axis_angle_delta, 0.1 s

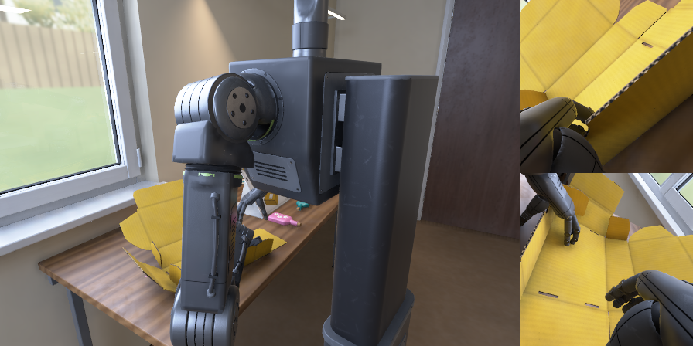R 369 -184 100, -3 -3 -100, 58 81 -4, 79, tips 13 -7 104, 18 85 105, 3 86 105, -11 86 102, -23 84 88. L 315 22 10, 2 0 -100, -100 9 -2, 81, tips 12 9 104, 17 -88 105, 4 -100 104, -11 -86 103, -23 -86 87. Base. Camera -269 504 552, 63 -72 -29, -75 -66 -1

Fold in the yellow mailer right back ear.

right position: 3.2 -4.0 -0.2; rotation: -0.20 0.33 -0.92 12.2; gripper: 7.9; thumb: 0.0 0.1 0.0; middle: 0.0 -0.1 0.0; little: 0.0 0.1 0.0
left position: -0.1 0.0 -0.6; rotation: 0.06 0.99 -0.09 1.5; gripper: 7.5; thumb: 0.1 -0.3 0.1; index: 0.0 0.3 0.1; middle: -0.1 1.1 0.2; ring: -0.1 -0.1 0.0; little: 0.0 0.0 0.1
base: 0.0 0.0 0.0
